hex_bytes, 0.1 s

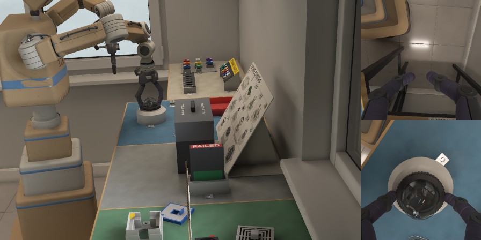R -165 692 1972, 0 100 0, 77 0 63, 72, tips 0 -45 146, 0 44 146. L -367 659 2407, 0 100 0, -11 0 99, 17, tips 0 17 146, 0 -17 147. Base. Camera 1526, -2 36 93, 100 6 0

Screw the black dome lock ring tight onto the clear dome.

7FF8017F98008008008B780078B81A8008B383E800800800800800800DC3800800800800800800800800800
